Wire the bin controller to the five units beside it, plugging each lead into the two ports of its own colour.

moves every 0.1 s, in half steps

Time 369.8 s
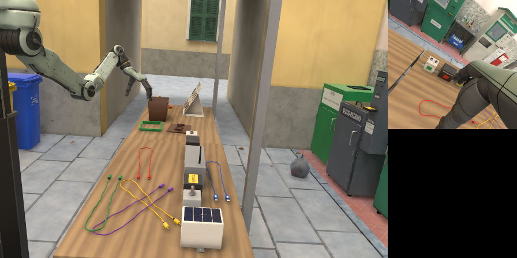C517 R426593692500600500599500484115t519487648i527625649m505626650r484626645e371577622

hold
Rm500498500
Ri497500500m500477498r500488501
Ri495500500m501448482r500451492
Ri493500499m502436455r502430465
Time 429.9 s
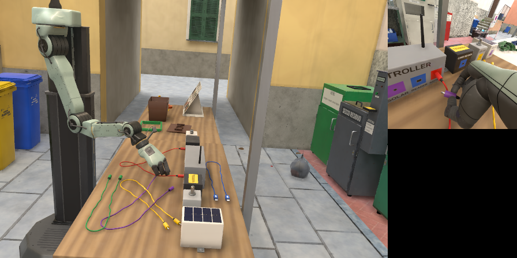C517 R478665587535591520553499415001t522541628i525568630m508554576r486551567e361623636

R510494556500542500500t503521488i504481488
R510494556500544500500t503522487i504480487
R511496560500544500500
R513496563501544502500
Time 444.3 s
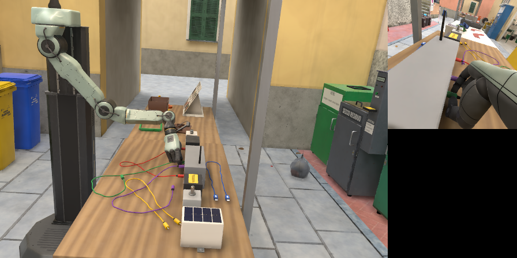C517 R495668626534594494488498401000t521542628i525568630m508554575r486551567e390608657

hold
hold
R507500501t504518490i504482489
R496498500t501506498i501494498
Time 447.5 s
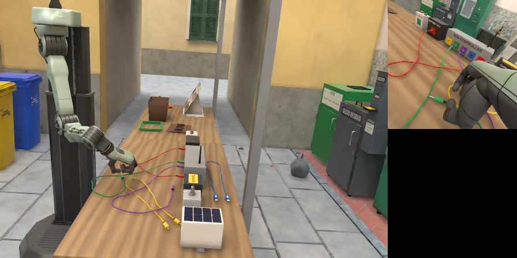C517 R429666584496597524595496531010t522536629i523577631m508552590r486548580e351623622

hold
R500500500
R497514511
R493530522500498500500
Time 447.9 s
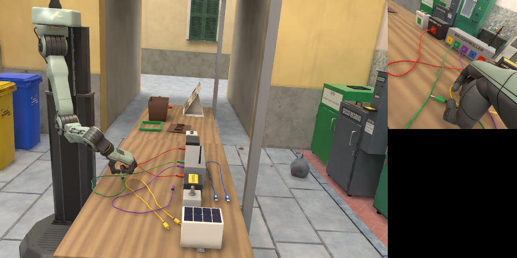C517 R429668585495597524595497531010t522536629i523577631m508552590r486548580e350623623

R493538522
R493542517
R496538509498500501500
R499526503
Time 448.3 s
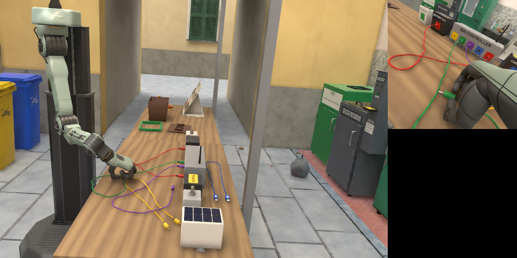C517 R428676588495597524595497532010t522536629i523577631m508552590r486548580e348625626

R500516500500500500500
hold
hold
Ri500499500
Rt500504501i501496500
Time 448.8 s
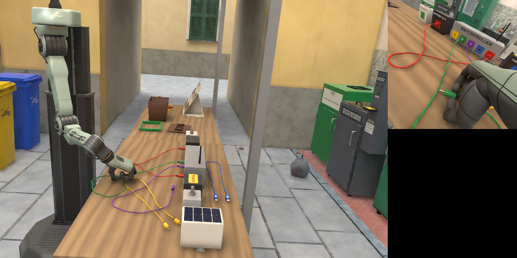C517 R428677588495597524595497532009t523536628i524577630m508552590r486548580e348625626

Ri501495500
Ri500495500
Ri500495500
Rt499501500i500495500
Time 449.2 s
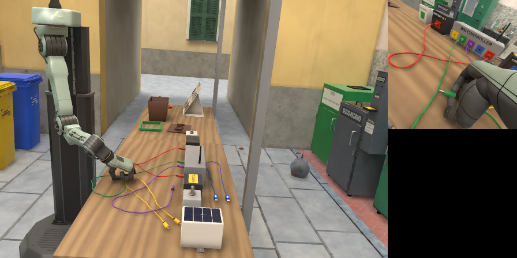C517 R428677588495597524595497532003t523540629i524571631m508552590r486548580e348625626

Rt499497500i500499500
Rt499500499i500499498m500500498r500500498
Rt500501499i501498498m500499496r500500496
R498502501t500503500i501497499
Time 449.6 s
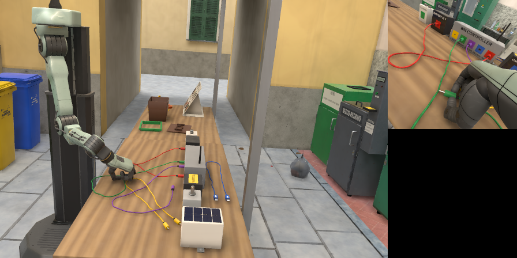C517 R428677588495597524595497532002t523539627i525570630m508552587r486548577e348625626

Rt500503500m500500496r500500496
Ri500497499m500500496r500500497
Ri500496499m500500496r500500497
R500500500t500504499i500495498m500500496r500501497
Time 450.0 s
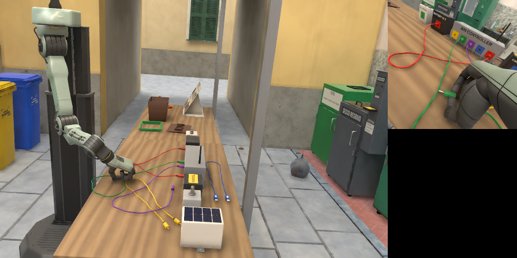C517 R428677588495597524595497532001t523540628i524569630m508552582r486548573e348625626

R500484500t501511496i502490495m500501498
R501464502t502518491i503484490m500501498r500501498
R509450520499510503500t502516493i503486492m500501497r500501498
R520446546497520506500t502510496i501490495m500500497r500501497
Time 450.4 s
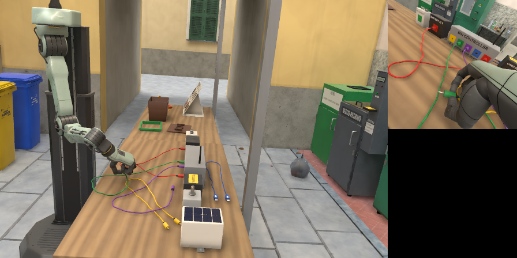C517 R429669591495597523596499526000t522541628i528568630m508553578r486550570e348626628

R532462576498528508500t502511495i499489494m500501497
R541484598498536510500t503513493i500487492r500501498
R542496604499540512500t503516492i502485491
R543496602499542512500t503518490i503483489r500501499
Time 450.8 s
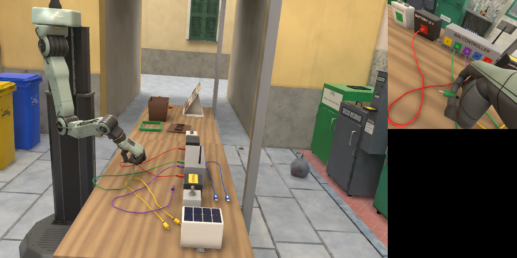C517 R437665610493597523600507503001t523541628i525568630m508554576r486551568e344629641

R541496598499544512500t503521489i503481488
R538498593501546511500t503521488
R536498589504546512500t504522488i504479487
R535498586504544512500
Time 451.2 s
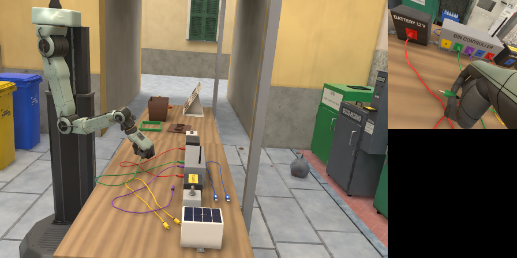C517 R446665633492596527592517465000t523542628i525568630m508554576r486552567e342630649

R536496585506544511500
R535496588508546511500
R535496588508548511500
R536498589508548511500
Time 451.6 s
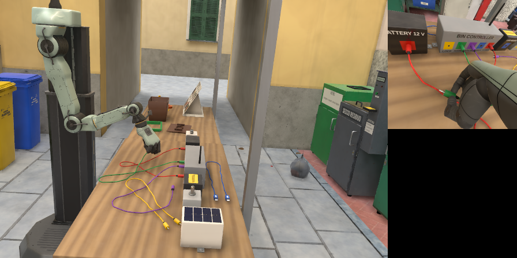C517 R453664650494594533575526439000t523542628i525568630m508554576r486552567e349629653

R540496592510550510500
R540496596512552510500
R542496600512552510500
R544496603514552509500
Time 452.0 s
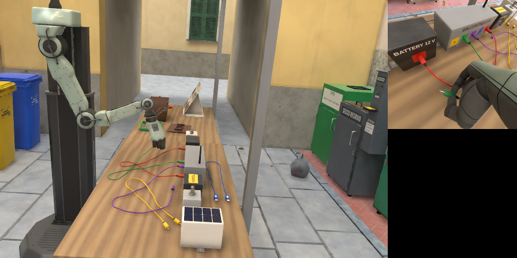C517 R464663675503591542539538416000t523542628i525568630m508554576r486552567e362625661

R543496606514550506500
R543496606514546504500
R544496603513542502500
R544496603513538502500
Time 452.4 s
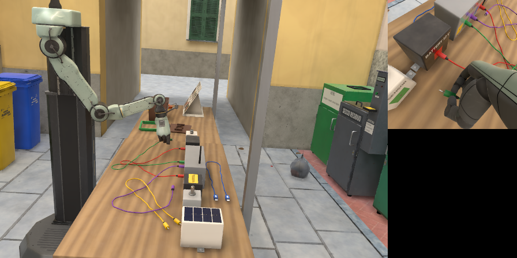C517 R473662697514587547511546412000t523542628i525568630m508554576r486552567e376617672

R545502596510534502500
R542512579507526501500
R533524544504514500500
R522528511504506500500
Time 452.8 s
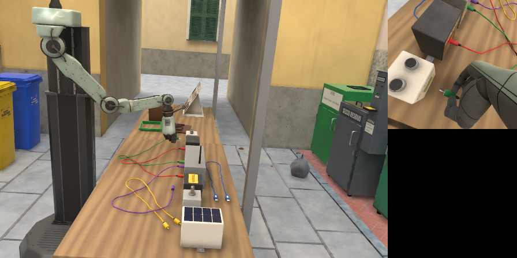C517 R483666714522585548493551414000t523542628i525568630m508554576r486552567e387606681

R511518499
hold
R499500498499500498500t504520490i504482490m500500499
Rt503516492i503485492m500501498r500501499
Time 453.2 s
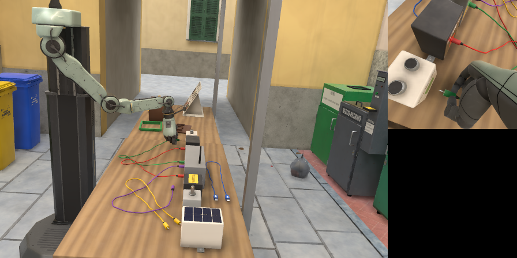C517 R483668713523584549493552415000t523542628i525568630m508554576r486552567e388606681

Rt502512495i502489495m500501498r500501498
Rt502510495i502490495m500500499r500501499
R505500497m500500501
R519498497499500503500r500500501
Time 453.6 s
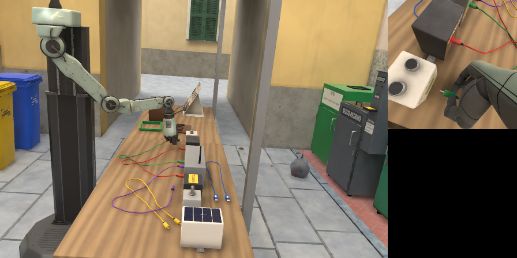C517 R484668713523584549493551415001t523541628i525568631m508555574r486553566e388605681

R529498498500498504500
R526498498500498504500t502512495i502488494r500499501
R519500497t502510495i502490494
R513498500
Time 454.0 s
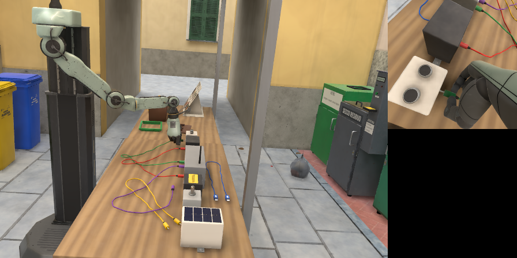C517 R490668713520585549492551414001t523541628i524568631m508555575r486552567e395599682

R507498501
R507498501
R507500501
Rt502511496i502489495
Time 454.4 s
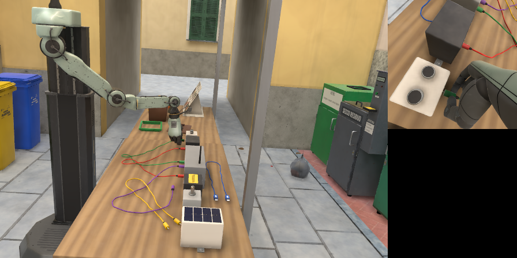C517 R491668713520585549492551414001t523541628i525568631m508555575r486552567e397597683

Rt502513494i502487493m500499501
Rt503516493i503485492
R503500501t504518491i504483490
Rt504520490i504481488
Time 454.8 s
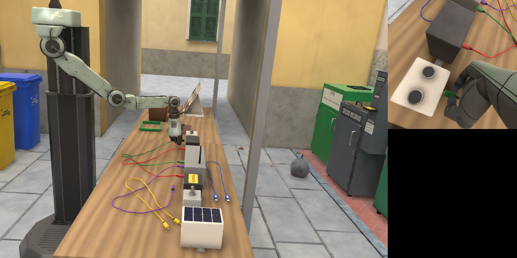C517 R491668713521585549492551414000t523541628i524568631m508554576r486552567e397597683

Rt504522488i505479486
hold
Rt504525486i505477484
R507500501500502500500t504526485i505476483
R512500501
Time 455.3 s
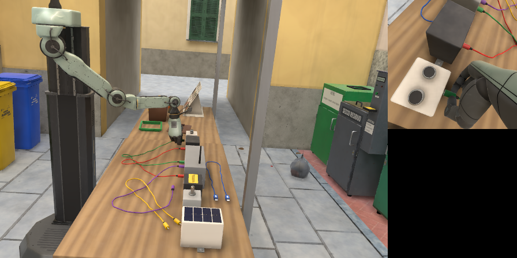C517 R491668713521585549492551414000t523542628i525568631m508554576r486552567e397596683

R513498500500502500500i505476483
R516498500500504500500
R519498501
R523498501502502499500
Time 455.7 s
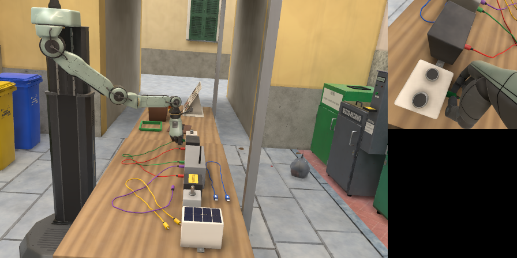C517 R493668713522585548490551415000t522542628i525568631m508554576r486552567e400593683

R521498500500502500500
R522498499t505525485
hold
R521498500502500499500
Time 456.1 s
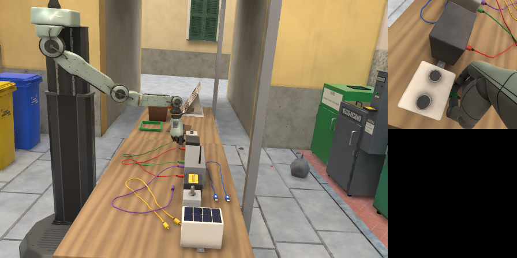C517 R494668713522585548489551415000t519543628i525568630m508554576r486552567e402590684

hold
hold
R507500501500500500500t507522487i505477485
R500498500t503510495i502489494
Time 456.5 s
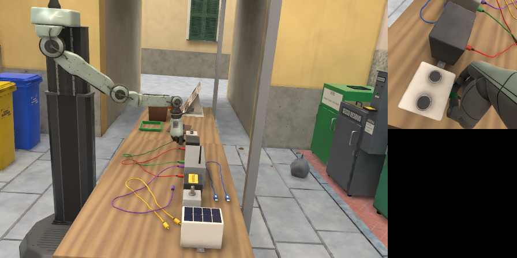C517 R494668713523585548488551415000t519543628i525568630m508554576r486552567e401591684

R496490500t499500500i500499500
R491480500t499500500i500501500
R479462500t499500499
R467450502t500499500i500499499
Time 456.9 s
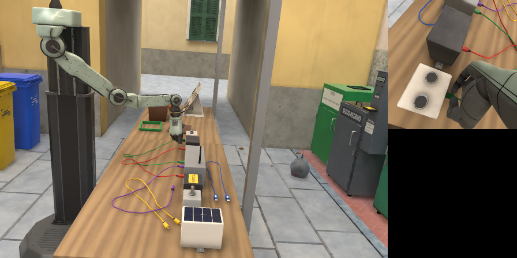C517 R492663712523585548488551415001t518542628i524570632m508554576r486552567e398596683

R461462503t501497500i500501499m500500501r500499501
R462484500t502494501i499507500m500499506r500498506
R477496499t503494501i499507500m500498509
Rt503497501m500499509r500499507
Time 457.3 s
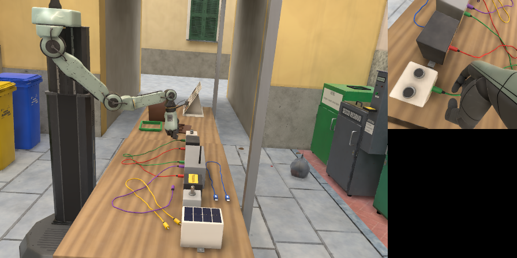C517 R485658713523585548489551415008t520537628i524575631m508552582r486550572e391603682

R497502499m500500507r500499506
Rr500499506
hold
Rm500500501
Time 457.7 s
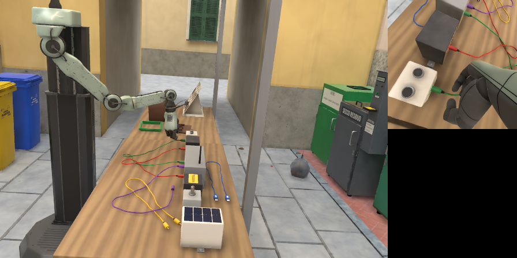C517 R485658713523585548488551415009t522536629i523577631m508552589r486548579e391603682

R500494500
R500482500e500482500
R500466500e500464500
R500456500e500456500
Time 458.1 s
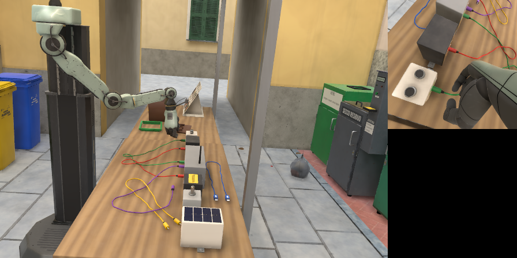C517 R485655713522585548488551415009t522536629i523577631m508552589r486548579e391599682

R498458501e500458500
R500468500e500464500
R500484500e500480500
hold
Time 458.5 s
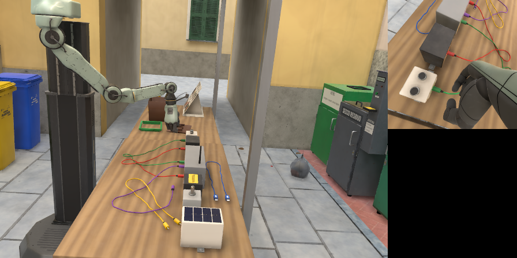C517 R485647713523585548488551415009t522536629i523577631m508552589r486548579e391591682

hold
hold
hold
B501500501
B506500506
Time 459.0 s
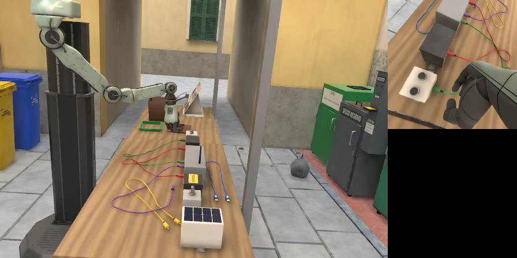C517 R485647713522585548488551415009t522536629i523577631m508552589r486548579e391592682

B513500514
B522500524
R499498498 B530501533
B537501541
